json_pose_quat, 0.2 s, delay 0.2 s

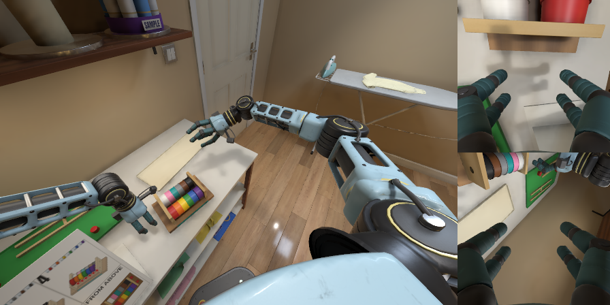R 581 -106 1048, 12 88 -45, -34 46 82, 67, tips 18 -42 131, 19 42 132, -19 41 131, -19 -41 131. L 440 167 866, 0 0 -100, -93 -36 1, 66, tips 19 41 131, 19 -42 131, -19 -41 131, -19 41 131. Base. Camera 127 -34 1451, 61 -28 -74, -41 -91 0
{"right": {"position": [0.581, -0.106, 1.048], "rotation": [0.141, -0.115, 0.844, 0.505], "gripper": 0.067, "thumb": [0.018, -0.042, 0.131], "index": [0.019, 0.042, 0.132], "middle": [-0.019, 0.041, 0.131], "ring": [-0.019, -0.041, 0.131]}, "left": {"position": [0.440, 0.167, 0.866], "rotation": [0.003, 0.825, -0.565, -0.001], "gripper": 0.066, "thumb": [0.019, 0.041, 0.131], "index": [0.019, -0.042, 0.131], "middle": [-0.019, -0.041, 0.131], "ring": [-0.019, 0.041, 0.131]}, "base": [0.000, 0.000, 0.000]}

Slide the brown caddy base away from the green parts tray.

{"right": {"rotation": [0.141, -0.115, 0.843, 0.506], "thumb": [0.018, -0.041, 0.131], "index": [0.019, 0.042, 0.131], "middle": [-0.019, 0.042, 0.131]}, "left": {"position": [0.442, 0.168, 0.805], "rotation": [-0.001, 0.819, -0.574, -0.002]}}
